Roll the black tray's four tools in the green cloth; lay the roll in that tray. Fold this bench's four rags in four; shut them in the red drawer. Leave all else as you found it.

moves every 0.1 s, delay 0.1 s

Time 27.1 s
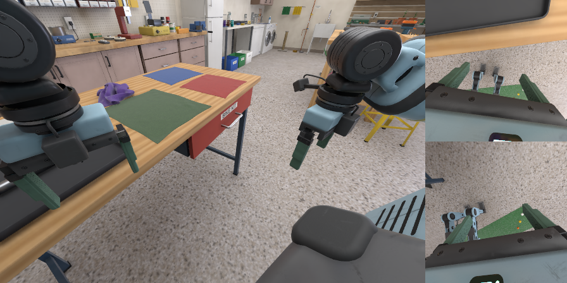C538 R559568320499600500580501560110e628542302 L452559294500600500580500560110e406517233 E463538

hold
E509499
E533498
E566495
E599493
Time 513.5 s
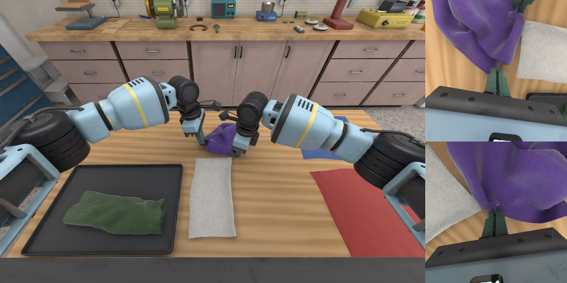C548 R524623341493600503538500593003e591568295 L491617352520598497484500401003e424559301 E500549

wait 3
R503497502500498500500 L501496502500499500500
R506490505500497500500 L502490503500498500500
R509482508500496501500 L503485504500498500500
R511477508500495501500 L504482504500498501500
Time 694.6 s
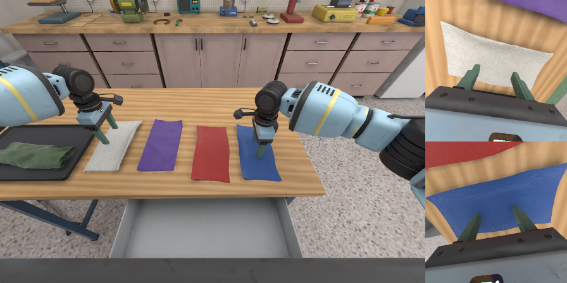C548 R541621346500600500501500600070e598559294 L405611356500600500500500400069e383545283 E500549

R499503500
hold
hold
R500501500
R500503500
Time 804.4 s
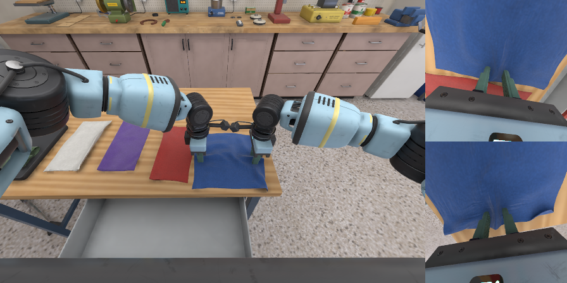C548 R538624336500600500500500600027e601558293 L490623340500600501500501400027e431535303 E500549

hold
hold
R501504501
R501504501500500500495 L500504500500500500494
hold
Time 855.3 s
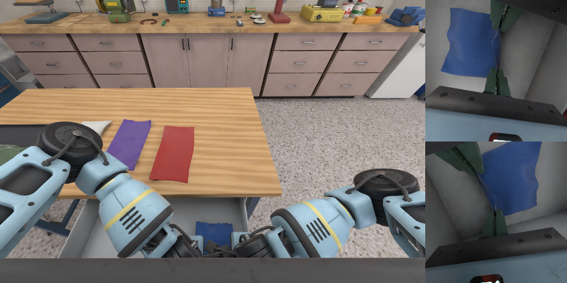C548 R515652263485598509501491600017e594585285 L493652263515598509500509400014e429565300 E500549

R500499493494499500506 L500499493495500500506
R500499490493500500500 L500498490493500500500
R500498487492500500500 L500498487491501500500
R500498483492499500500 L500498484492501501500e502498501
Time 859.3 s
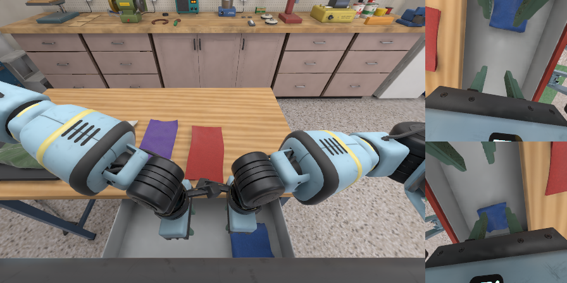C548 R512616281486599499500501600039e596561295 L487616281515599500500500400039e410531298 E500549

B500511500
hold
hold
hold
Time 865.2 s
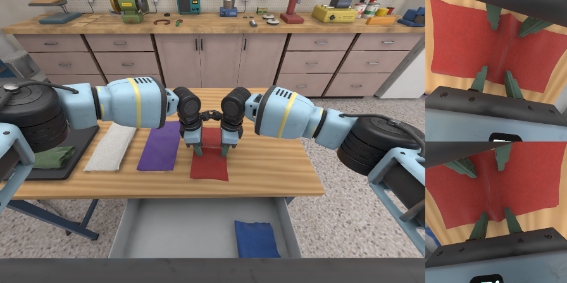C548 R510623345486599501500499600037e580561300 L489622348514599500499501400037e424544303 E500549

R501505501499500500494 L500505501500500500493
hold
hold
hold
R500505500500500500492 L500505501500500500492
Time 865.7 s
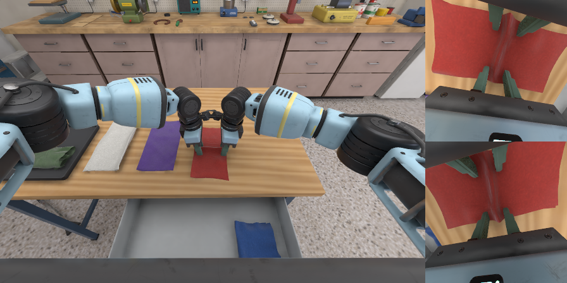C548 R510623345486599500500500600032e580561300 L489622348514599500499500400031e424544303 E500549

hold
hold
hold
R501505500500500500493 L499504501500500499493
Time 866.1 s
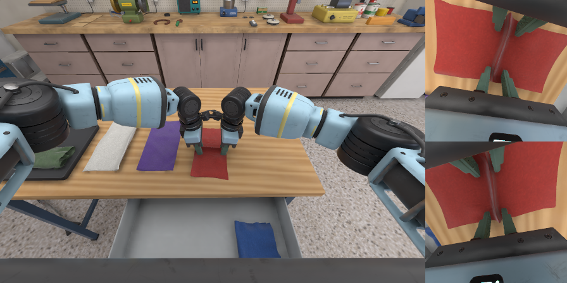C548 R510623345486599500501500600025e580561300 L489622348514599500500500400024e424544303 E500549

L499505501
L499505501500500500500
R501506501
R501506501499500499492 L500505501500500500492
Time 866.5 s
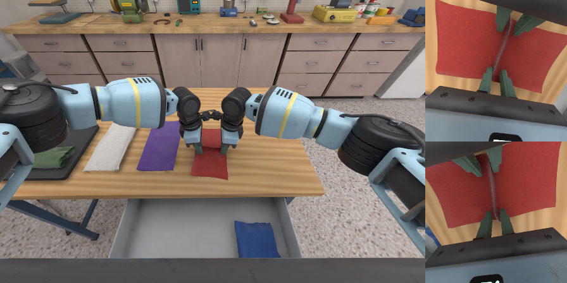C548 R510623345486599501500499600018e580561300 L489622348514599500499501400018e424544303 E500549

hold
hold
R500505500
R500505500500500500494 L499506501500500500494
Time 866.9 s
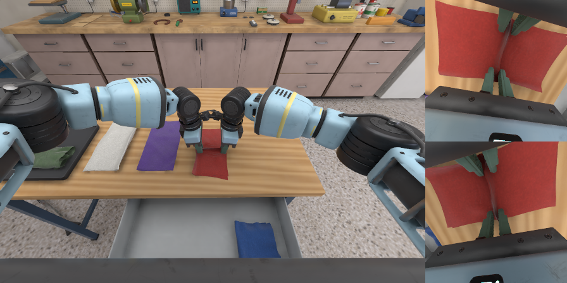C548 R510623345487599500501500600012e579561300 L489622348514599500500501400012e424544303 E500549

R500505500500500500494 L499505501500500500494
hold
R501506500
hold
hold
L499506500
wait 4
R501505500
hold
L499505500
R500506500
hold
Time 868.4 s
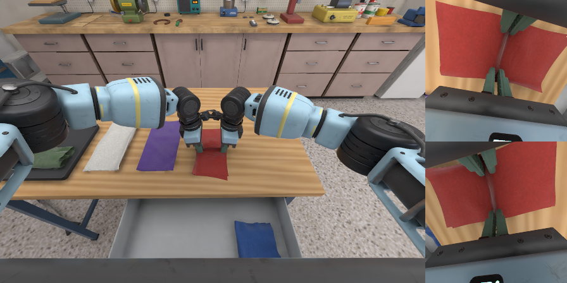C548 R509623345486599501500500600004e579561300 L489622348514599501500501400008e424544303 E500549

hold
L499506500
R501505499
hold
R500506500
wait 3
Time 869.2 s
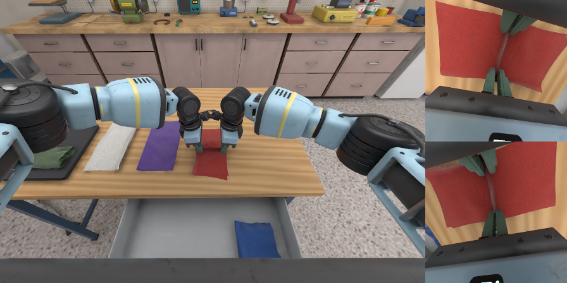C548 R509623345487599501500499600004e579561300 L489622348514599501500501400008e424544303 E500549

hold
hold
hold
hold
hold
R501505500
hold
R500506500 L499505500
hold
hold
L499506500
hold
hold
hold
hold
hold
hold
hold
R501505500
hold
R500506500
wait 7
R501505500
hold
hold
hold
R501501500 L499501500
R501495500499500501500 L499496501499500501500
R501488500 L499489501
R501482499 L499483500
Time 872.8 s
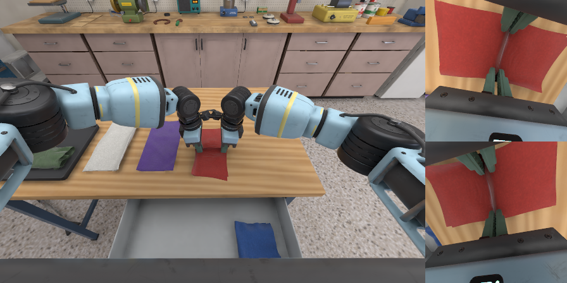C548 R510620345486599500500500600003e580560299 L489620347514599500500500400007e424543302 E500549

R501481499 L499482499
R501482499 L499482500
R501480500 L499481500
R502478499 L500479499e499486499
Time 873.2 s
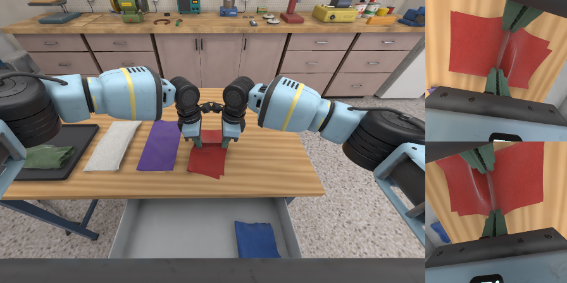C548 R510611345486599500500500600003e582556300 L489612347514599500500500400003e422539302 E500549

R501477498 L500477498e500484499
R501476497 L500476497
R501477497 L500477497
R501478497 L500478498
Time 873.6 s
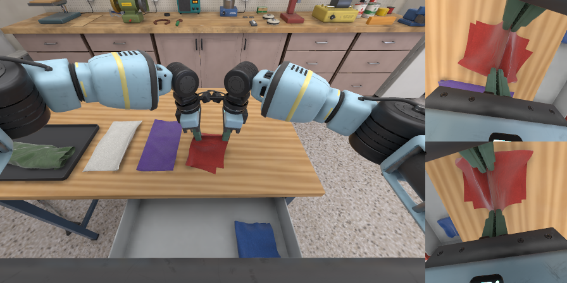C548 R511603344486599500500500600003e583551301 L489603347514599500500500400003e421533301 E500549

R500479497e501487501 L500480498
R500482497e501487500 L500482498
R500486498 L500486498
R500490499 L500489498
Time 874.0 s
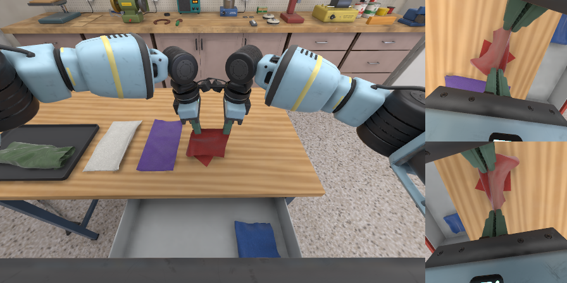C548 R511594343486599500500500600003e583547301 L489594346514599500500500400003e420529300 E500549

R500495499
R500498500 L500498500
hold
hold
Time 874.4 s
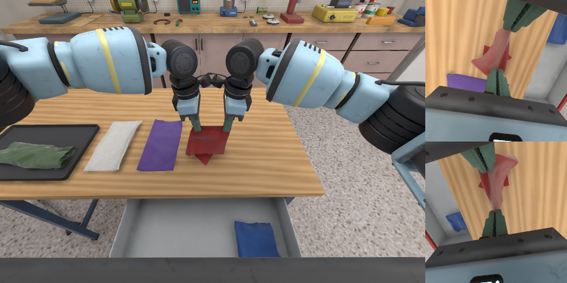C548 R511592343486599500500500600003e583546301 L489592345514599500500500400003e420528300 E500549

hold
hold
hold
hold
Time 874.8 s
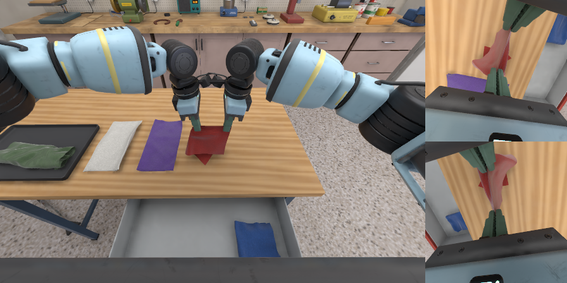C548 R511592343486599500500500600003e583546301 L489592345514599500500500400003e420528300 E500549

hold
hold
R500500499500500503500 L500498499500500502500
R500500498500500506500 L500496498500500503500
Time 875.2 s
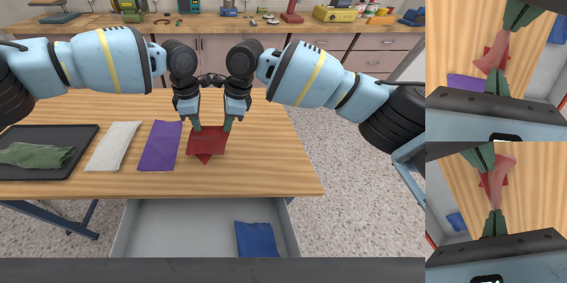C548 R511592343485599500500500600003e584546301 L489592345514599500500500400003e420528300 E500549

R500500497500500509500 L501493497500500504500
R499500497500500511500 L502493496500500504500
R498500497500500512500 L502491496500500505500
R497500496500500514500 L502490496500500506500
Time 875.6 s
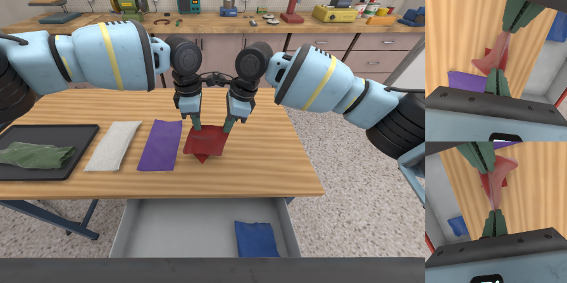C548 R510592341472596500500500600003e590551299 L489589344508600500500500400003e423525300 E500549

R497500495500500515500 L502490496499500506500
R498500495500500515500 L502491495499500506500
R497500496500500514500 L502491495500500506500e509490498
R496500496501500514500 L501492495500500505500e511489499
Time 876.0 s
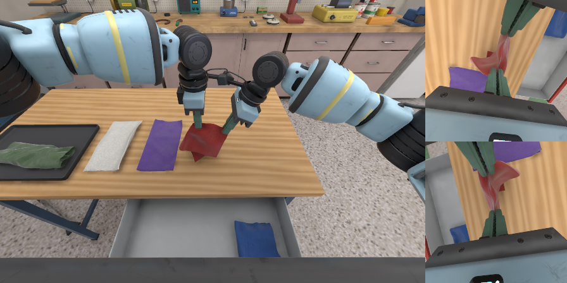C548 R509592339452588500500501600003e598557294 L490585342499600499500499400003e428522300 E500549

R495500496501500514500 L501493496500501505500
R495500496500500514500 L501492496500500506500
R494500496500500515500e512515489 L502492495500500506500
R494501496500500515500 L502493496500500506500
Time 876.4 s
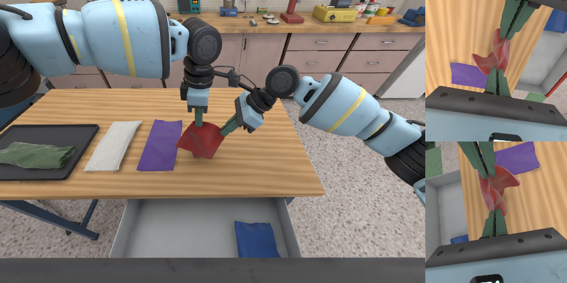C548 R507591338435576500500500600003e604564290 L491581340491600499499499400003e432518299 E500549

R494501495500500515500 L501493496500500506500
R494501495500500515500 L501494496500500506500
R493500496500500515500 L501494496500500506500
R493499497500500514500 L501495496500500506500
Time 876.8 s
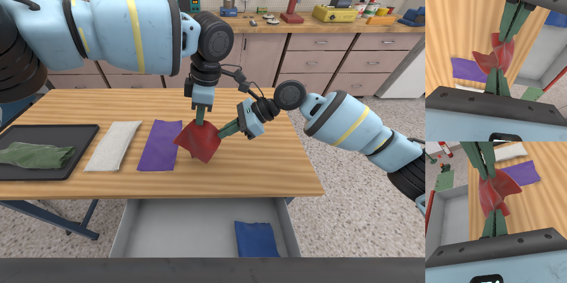C548 R504591335418557500500500600003e607573285 L492578338481598499499499400003e437516299 E500549

R493499497500500514500 L502495497500500506500
R492499496500500515500 L502495497500500506500
R492499496500500515500 L502495497500500506500
R492498497500500515500 L501495497500500506500
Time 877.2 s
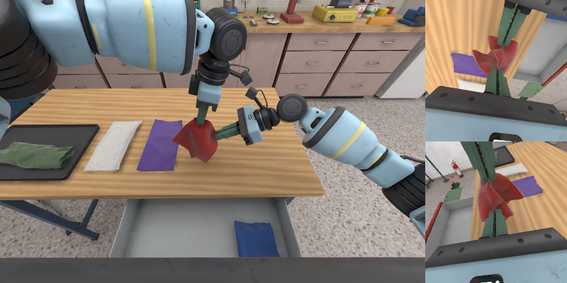C548 R501591334409541500500500600003e606582281 L492576337473596499500499400003e442514298 E500549

R493499497500500514500 L501496497500500505500
R494499497501500512500 L501496498500500505500
R495499498501500509500e496513494 L501497498500500504500
R496499499500500507500e497508497 L501498499500500503500
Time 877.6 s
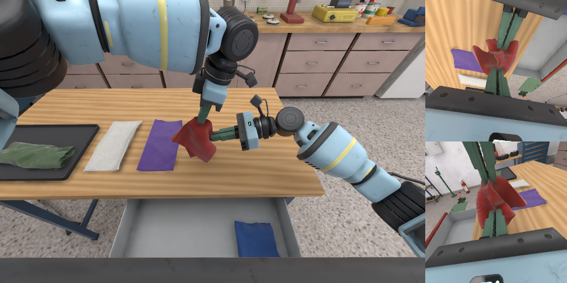C548 R498590333403522500500500600003e604590277 L493575336466594499500499400003e446514298 E500549

Re498505498
hold
hold
hold
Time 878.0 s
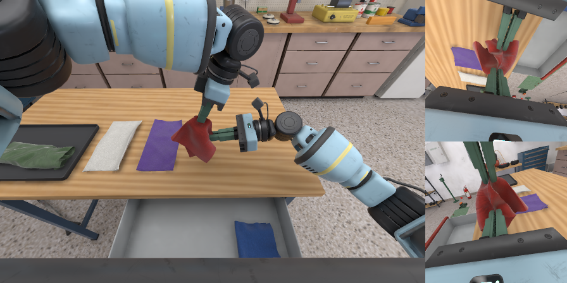C548 R498589333402518501501500600003e604591276 L493574335464593499500499400003e447513297 E500549

hold
hold
hold
hold
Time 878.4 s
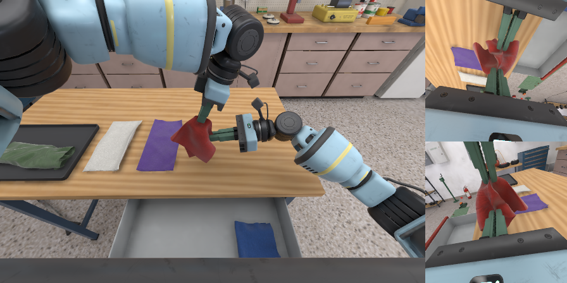C548 R498589333402518500500500600003e604591276 L493574335464593499500499400003e446514297 E500549

hold
hold
hold
hold
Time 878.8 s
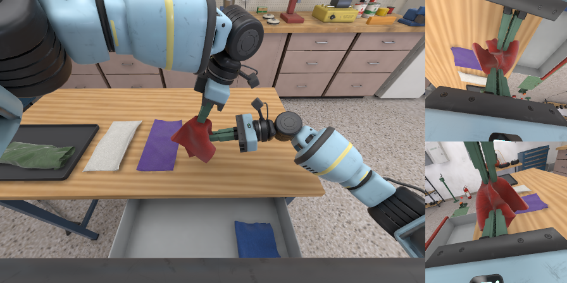C548 R498589333402518500500500600003e604591276 L493574335464593499500499400003e446514297 E500549

hold
hold
hold
R500500500500500500509
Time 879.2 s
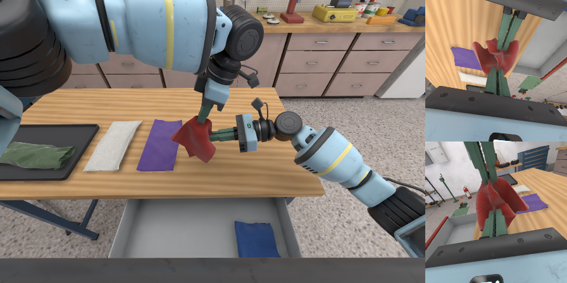C548 R498589333402518500500500600003e604591276 L493574335464593499500499400003e446514297 E500549

R500500499500500500522
hold
R500500500500499500510
R502500500
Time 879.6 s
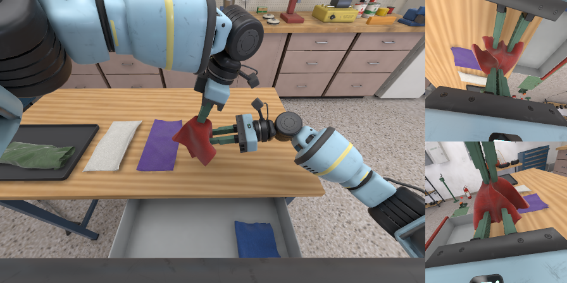C548 R498590333402518500500500600031e604591276 L493574335464593499500499400003e446514297 E500549

R504499500500500501506
R508499500
R511499500500500500504
R513499500
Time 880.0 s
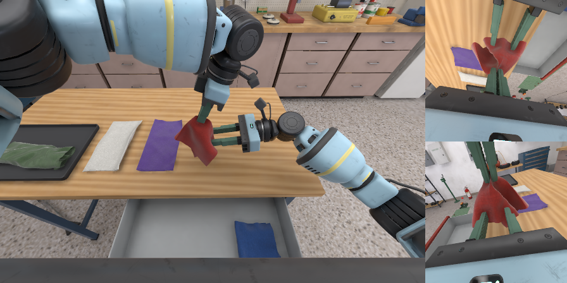C548 R501589333402518500500500600041e605591275 L493574335464593499500499400003e446514297 E500549

R514499500500500500503
R514499500
R513499500
R511500500
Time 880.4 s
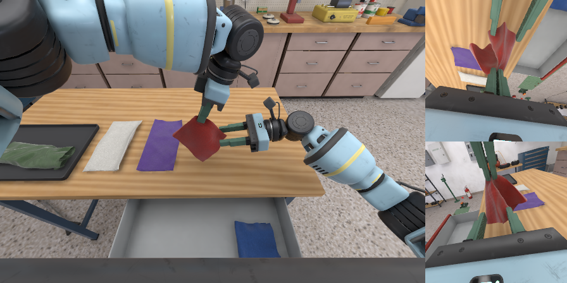C548 R507589333402518500500500600044e608590273 L493574335464593499500499400003e446514297 E500549

R508500500
hold
R502500500
hold
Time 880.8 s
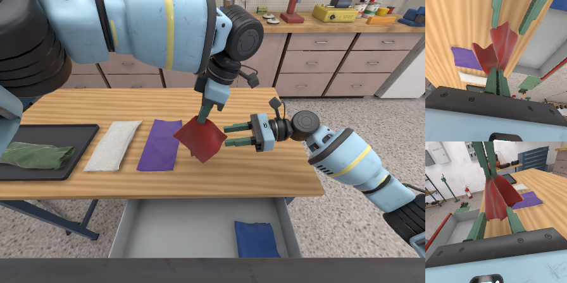C548 R509589333402517500500500600044e610590272 L493574335464593499500499400003e446514297 E500549

hold
hold
hold
hold
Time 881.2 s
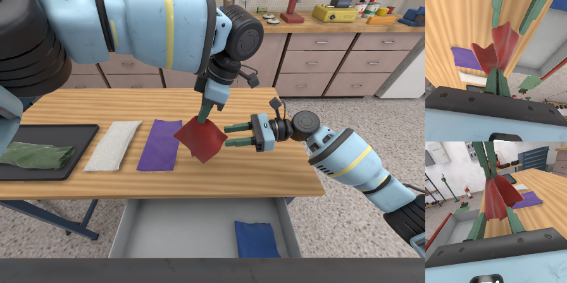C548 R509589333402518500500500600044e610590272 L493574335464593499500499400003e446514297 E500549

hold
hold
hold
hold
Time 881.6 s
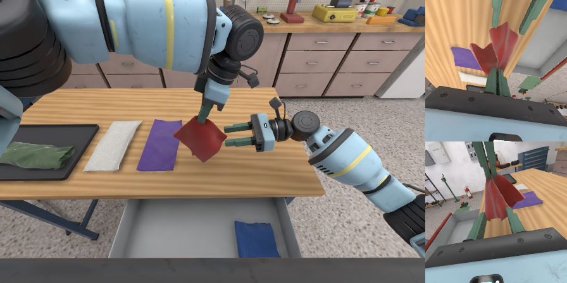C548 R509589333402518500500500600044e610590272 L493574335464593499500499400003e446514297 E500549

hold
hold
hold
hold
